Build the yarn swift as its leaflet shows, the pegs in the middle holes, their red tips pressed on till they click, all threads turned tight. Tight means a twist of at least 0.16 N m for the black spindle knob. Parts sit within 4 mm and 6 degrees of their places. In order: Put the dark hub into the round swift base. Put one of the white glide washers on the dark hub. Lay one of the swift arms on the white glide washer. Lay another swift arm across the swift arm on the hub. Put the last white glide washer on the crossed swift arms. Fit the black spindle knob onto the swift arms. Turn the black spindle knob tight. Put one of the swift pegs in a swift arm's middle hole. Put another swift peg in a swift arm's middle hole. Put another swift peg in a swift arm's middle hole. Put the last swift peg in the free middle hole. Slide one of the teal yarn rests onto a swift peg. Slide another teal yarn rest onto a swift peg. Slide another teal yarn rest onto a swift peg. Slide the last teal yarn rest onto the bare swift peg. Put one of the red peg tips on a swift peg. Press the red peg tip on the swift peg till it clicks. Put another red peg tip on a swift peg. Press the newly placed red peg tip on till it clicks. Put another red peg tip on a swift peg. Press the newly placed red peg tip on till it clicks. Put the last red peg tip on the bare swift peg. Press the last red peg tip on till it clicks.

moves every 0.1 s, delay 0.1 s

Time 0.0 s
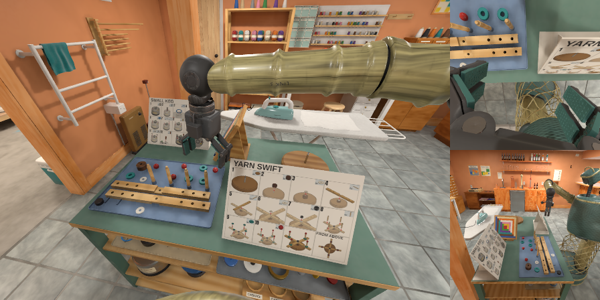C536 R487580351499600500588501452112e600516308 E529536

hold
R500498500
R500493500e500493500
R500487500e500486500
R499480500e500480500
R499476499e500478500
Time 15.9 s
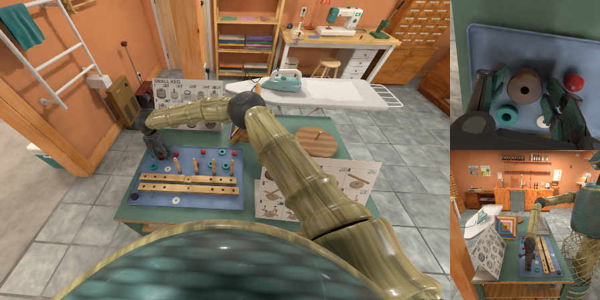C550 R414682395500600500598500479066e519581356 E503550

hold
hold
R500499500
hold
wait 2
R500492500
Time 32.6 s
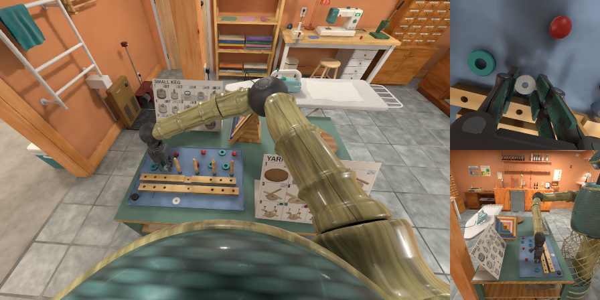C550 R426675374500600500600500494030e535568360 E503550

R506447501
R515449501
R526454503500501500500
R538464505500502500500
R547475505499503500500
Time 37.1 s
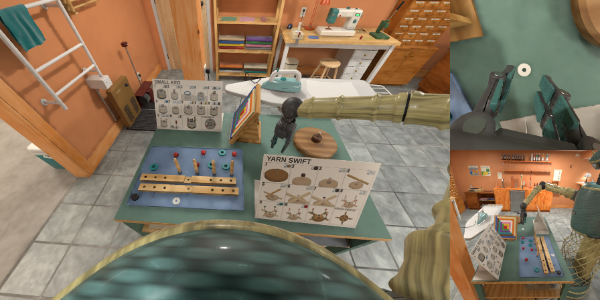C550 R572669394500600500582500443043e651561321 E503550

R499519499
R500509500
R500502500
hold
hold
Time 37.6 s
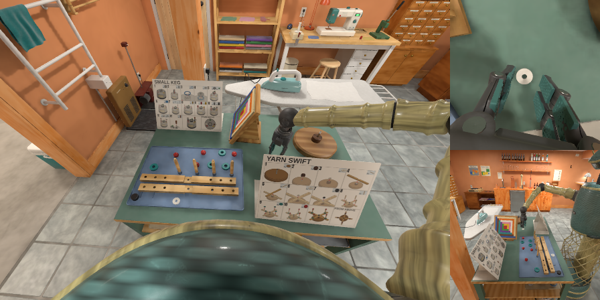C550 R572676394500600500583500444043e650563322 E503550

hold
hold
R499499499
hold
R499500500
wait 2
R500506500
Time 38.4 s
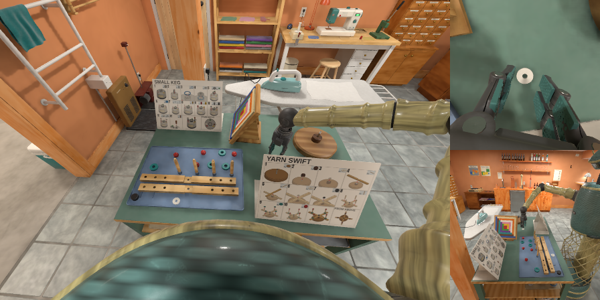C550 R571676394500600500583500444043e650563322 E503550

R500512500
R500516500
R499517500
R499516499
R499512500
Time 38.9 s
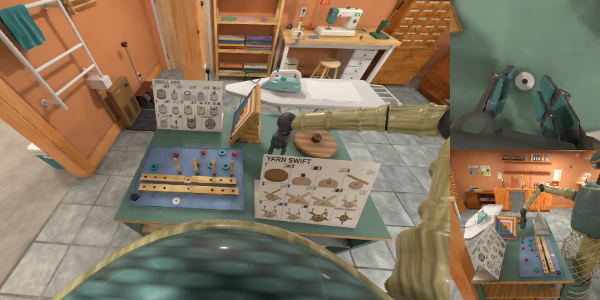C550 R571684394500600500583500444043e648567324 E503550

R500507500
hold
hold
R499499500500501500479
hold
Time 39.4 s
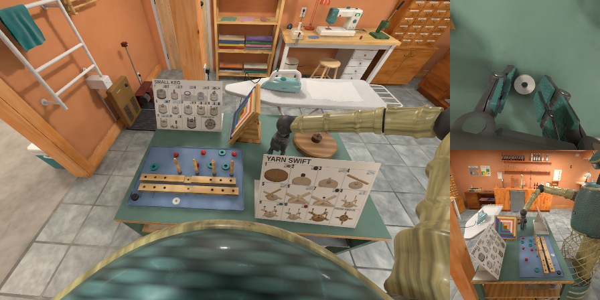C550 R571686394500600500582500443043e648567324 E503550

R500499500500500500500
hold
hold
R499500500
hold
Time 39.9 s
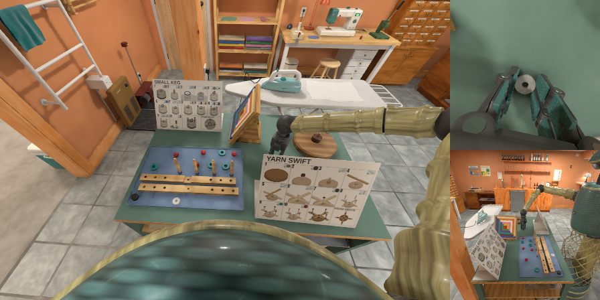C550 R572686395500600500582500443030e648567324 E503550

hold
hold
R500500500500500500490
hold
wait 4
R499493500
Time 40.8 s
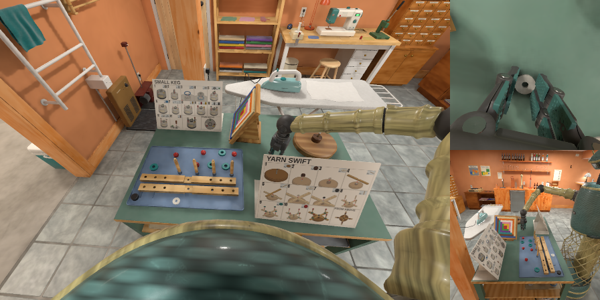C550 R572686395500600500582500443030e648567324 E503550

R499483500
R500471500
R503462501e509485489
R509455504
R518454507
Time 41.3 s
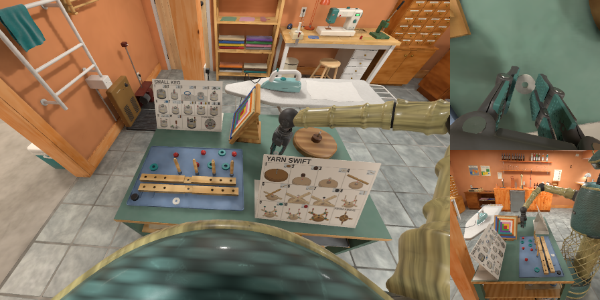C550 R573672395500600501582500443030e652560320 E503550

R528457511
R536465514
R543473517499501500500
R546480519
R547484519
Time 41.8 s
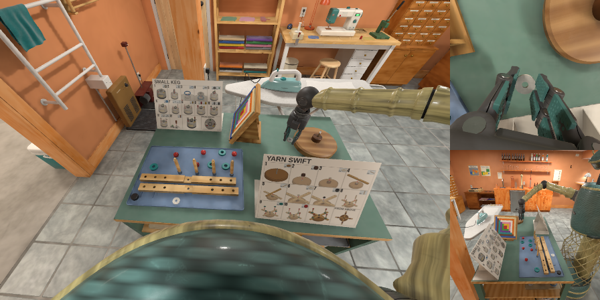C550 R591653402499600500582500443030e658554310 E503550

R547484519501501499500
R547483519e508502490
R547483519
R548485519500501500500
R545487519
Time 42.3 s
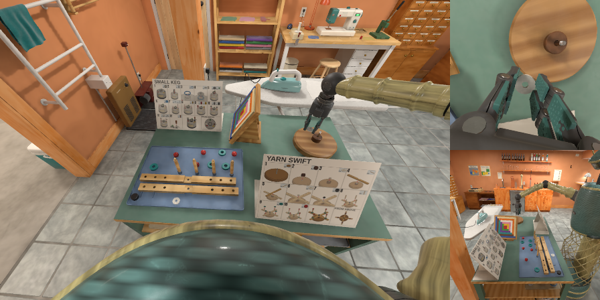C550 R617644412499600500581501442030e662554305 E503550

R539494516
R531505512
R520518508
R511527505
R504526502
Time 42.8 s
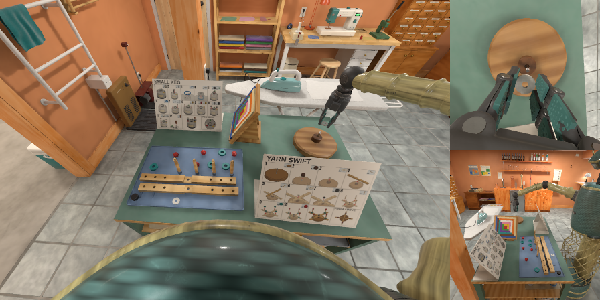C550 R634647419499600500581501441030e662558307 E503550

R500518500
R499509499
hold
hold
R498504500500500499500
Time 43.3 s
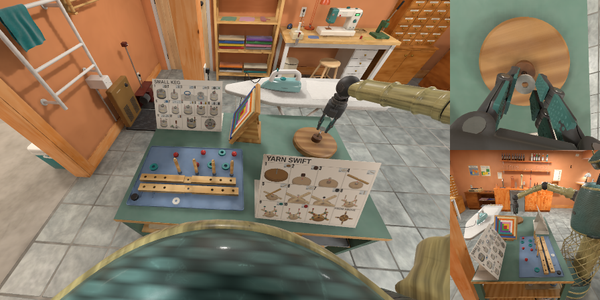C550 R635654419499600500581501441029e662560307 E503550

R497510500501500499500
R498512500
R499512499
R500511499
R500510500
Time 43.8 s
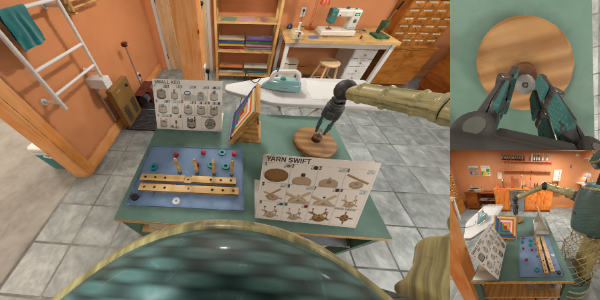C550 R634659419500600501581500441029e661562309 E503550

R499505500
hold
hold
hold
R499507500
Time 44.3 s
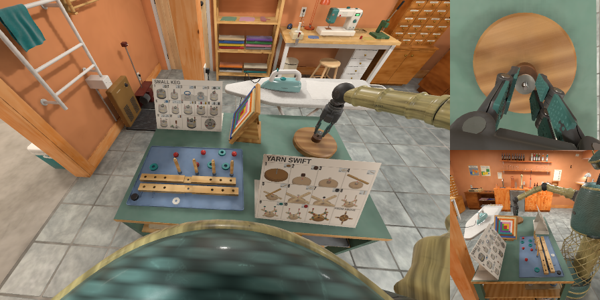C550 R634661419500600501581501441029e661562309 E503550

R499514500
R499516500
R499513500500500500513
R499507499
hold
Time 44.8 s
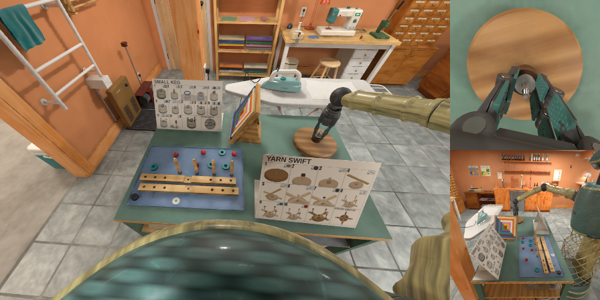C550 R634668419500600501581500441034e660565310 E503550

R500500500
hold
hold
hold
R498491499
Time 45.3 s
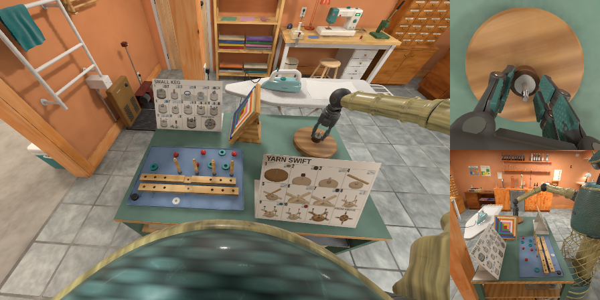C550 R634668419500600501581501441043e660565310 E503550

R497482499
R494470498
R488463496
R476462492500502500500
R464467488500504500509
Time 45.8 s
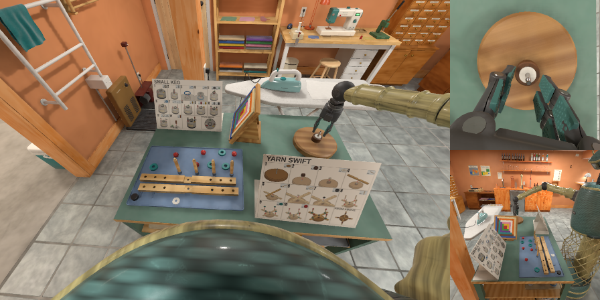C550 R631655418500600502581501441043e662558307 E503550

R455478484500506500500e500490498
R449488483499507500500
R448496482499508500500
R446497482500508500500
R447498481500508500500
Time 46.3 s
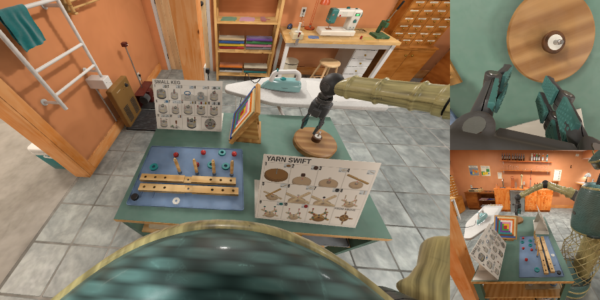C550 R606647409501600501573500431052e660553308 E503550

R447497481499509501500
R446498482499509501500
R447499483500509500500
R447499482500509500500e485495516
R448497481500509501500
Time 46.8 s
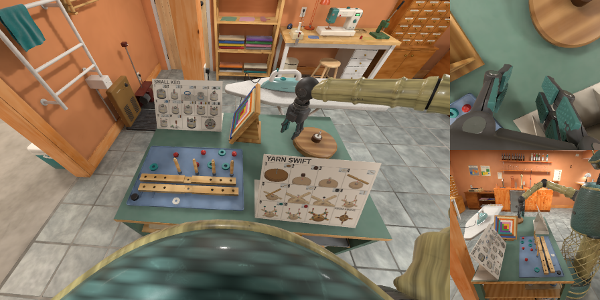C550 R577646400501600501560500420052e652548316 E503550

R448497482500510501500
R447498482500510501500
R446498482499509501500
R446498482499509500500
R448498482500510500500
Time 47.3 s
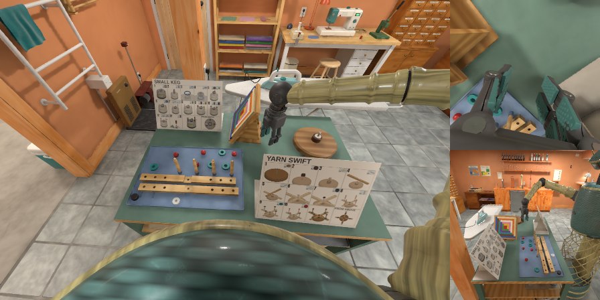C550 R549645390501600500545500411052e639544327 E503550

R447498481500510501500e470495522
R447498482500510501500e469497522
R448499482500509501500e466496522
R448498482500509500500e465495521
R447498482500510500500
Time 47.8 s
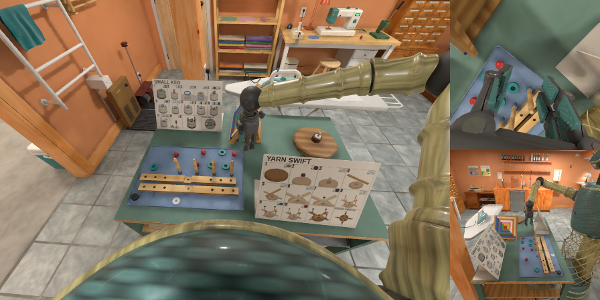C550 R521644380501600500528500404052e621541340 E503550

R447498482500509501500
R448498482500509501500
R448498481500509501500
R448498482500508501500
R447498482500508500500
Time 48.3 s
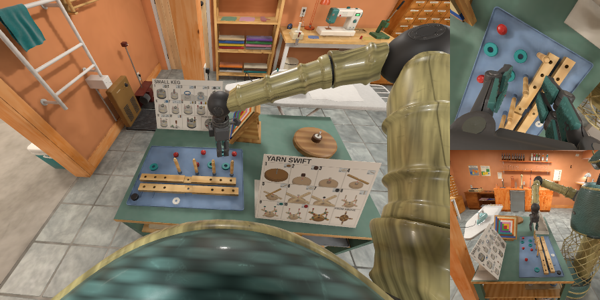C550 R492643370500600500511500401052e598537350 E503550

R447499482500508500500
R448501482500508501500
R450506482500507501500
R455516484500506501500
R463529487500504501500
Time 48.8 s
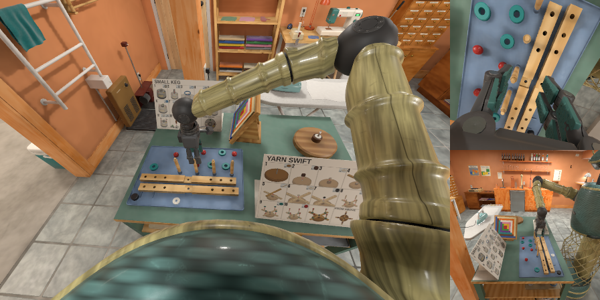C550 R464644361500600500497500400052e571538356 E503550

R475541492e471529510
R486549495
R495549498
R500542499
R501531500
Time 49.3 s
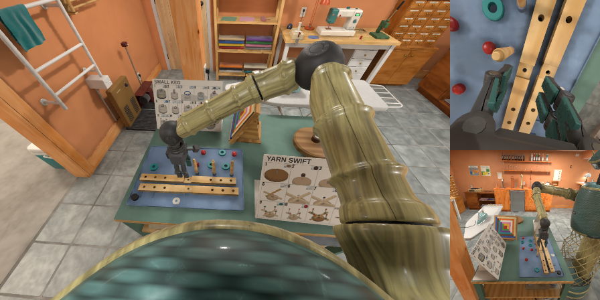C550 R455667358500600500494500400052e560553360 E503550

R501520500
R501510500
hold
hold
hold
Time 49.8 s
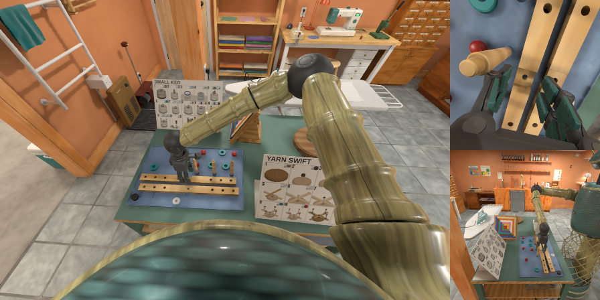C550 R455675358500600500494500400052e559557361 E503550

R499503501500500500492
R498507501
R498509501
R498510501
R499511500
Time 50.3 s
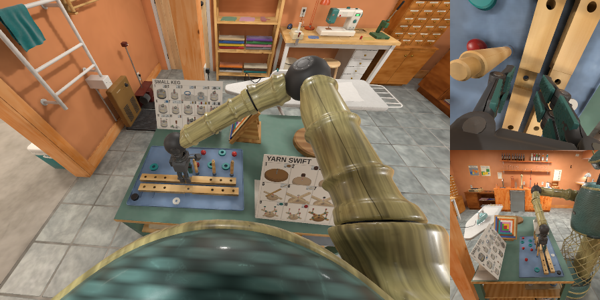C550 R454678358500600500494500400044e558559361 E503550

R499512500
R500512500
R500511500
R500507499
hold
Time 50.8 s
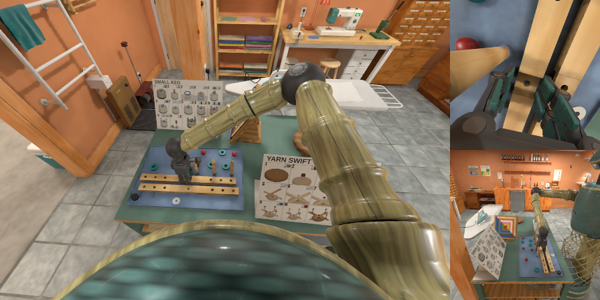C550 R454684358500600500494500400044e556563361 E503550

hold
R500500500500500500460
R500500500500500500460
R500500500500500500462
hold
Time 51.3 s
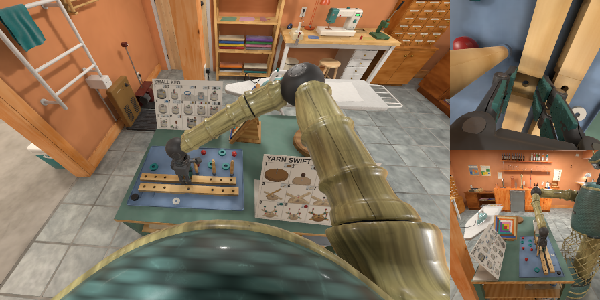C550 R454684358500600500494500400036e556563361 E503550

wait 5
R500500501
hold
hold
hold
R500493500
R500483500
R500470500
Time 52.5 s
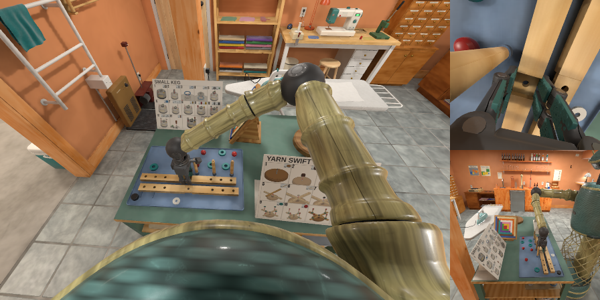C550 R454682358500600500494500400036e557561361 E503550

R500460499
R500450500
R500446500
R500445500
R502445501
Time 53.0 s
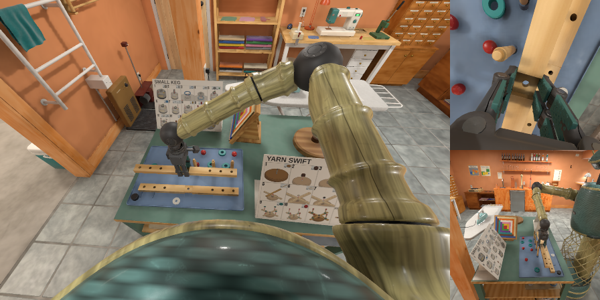C550 R454659358500600500494500400036e562545358 E503550

R508447504
R516449508
R526455513
R535463517e539485489
R540472520500501499500e543491489
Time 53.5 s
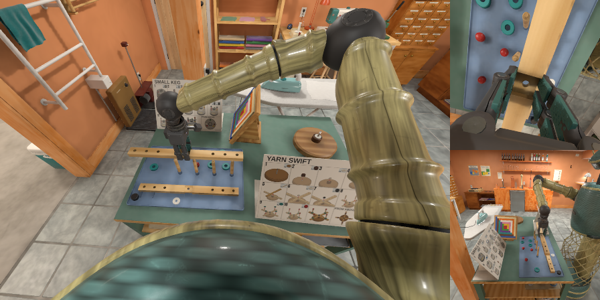C550 R463632362499600500495500400036e578531353 E503550

R544478522500501499500e543493488
R546481523
R547483523
R547483523
R547482523
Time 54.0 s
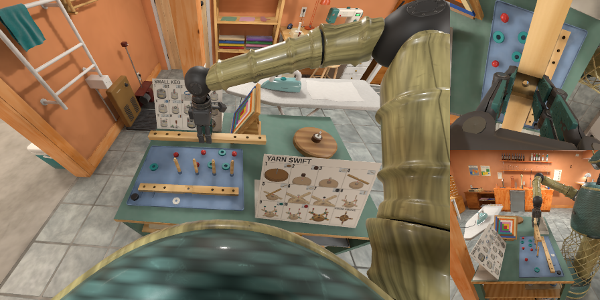C550 R487621374500600500494500400036e601528345 E503550

R547482523
R546483522500501500500
R546482523
R546482523
R547482522
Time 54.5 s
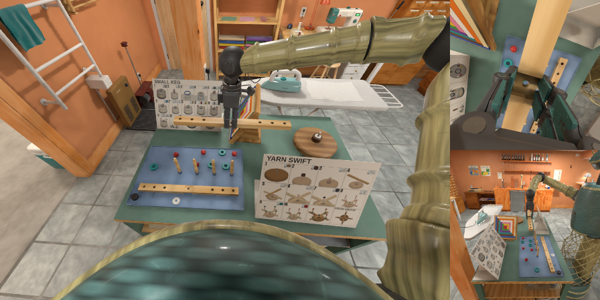C550 R513611386499600500493500400036e621527335 E503550

R547483522
R547485522500501499500e527505484
R548487522
R549490521
R549491519
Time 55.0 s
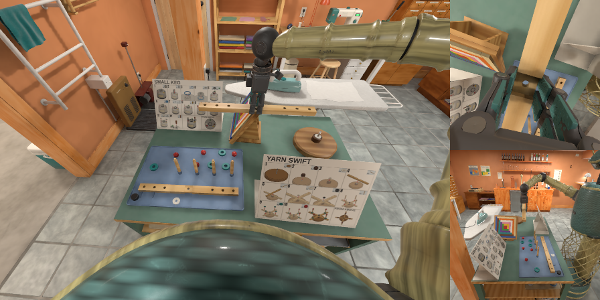C550 R539604398499600500493500400036e635530326 E503550

R550493517
R551495517
R551498517
R552499516500501500500
R552502514
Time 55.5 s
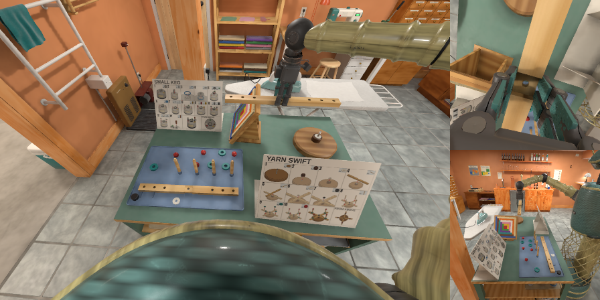C550 R567602408499600500493500400036e647534317 E503550

R551505513
R551507512e516514488
R551509511
R551512510
R551514508
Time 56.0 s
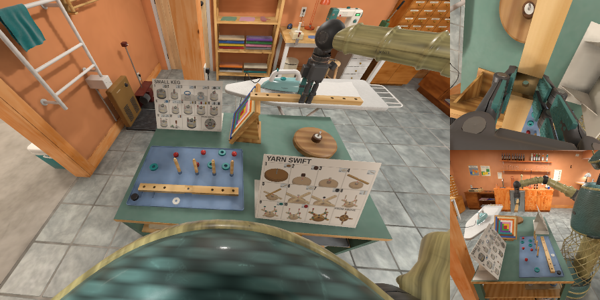C550 R595606414499600500492500400036e655540309 E503550

R550516507500501499500
R549518506
R547523506
R544528505
R537535504
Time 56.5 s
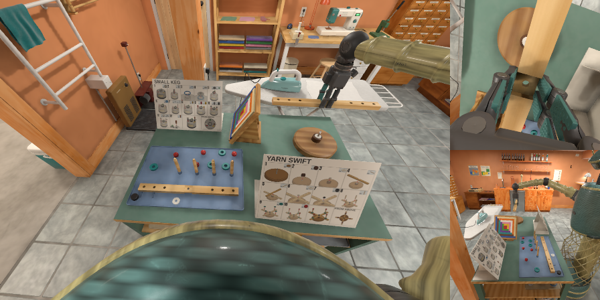C550 R622617418499600500492499400036e661547305 E503550

R529542502
R518548502
R509550501
R502546500e501521503
R499540499e500518504
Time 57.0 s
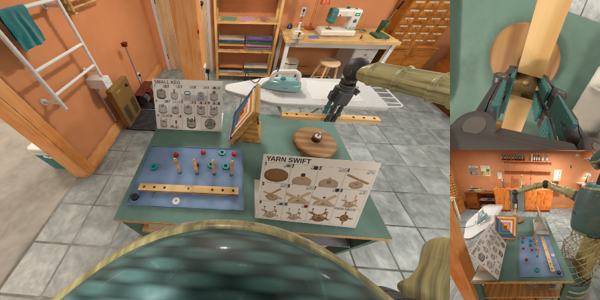C550 R634641419500600499491499400036e662557306 E503550

R498530499
R498518500
R498508499
hold
hold
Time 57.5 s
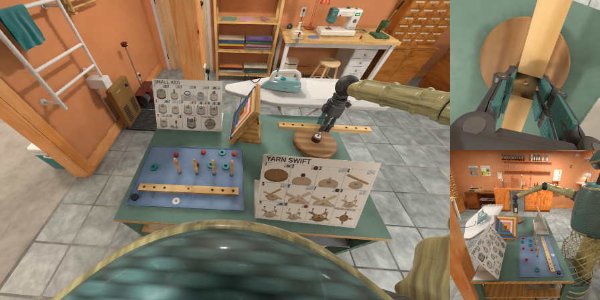C550 R634654419500600500491500400036e662561307 E503550

hold
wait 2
R498498500
R498497500
hold
hold
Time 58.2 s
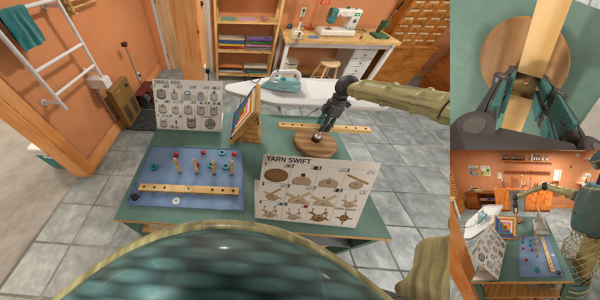C550 R634653419500600500491500400036e662561307 E503550

R499499499
hold
R499502499
R498507499
R498511499
R499512500
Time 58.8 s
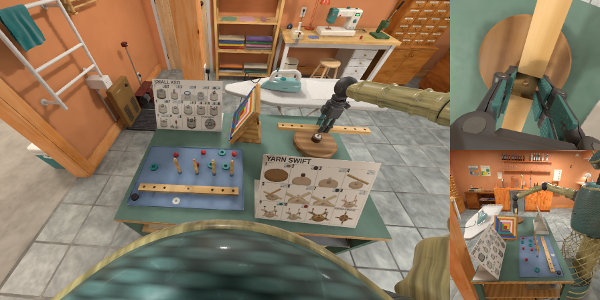C550 R633656419500600500491500400036e661562308 E503550

R500511500
R499510499
R499507499
hold
hold
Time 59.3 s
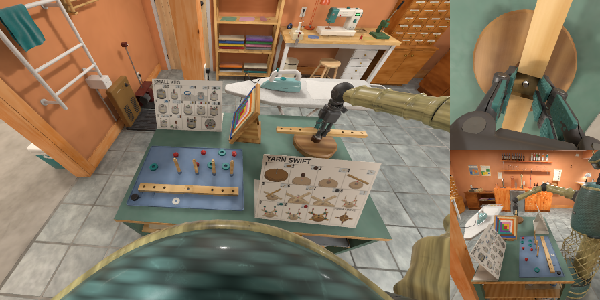C550 R633661419500600500491500400036e661564309 E503550

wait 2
R499504500
R499510500
R499512499
R499511499500500500516
hold
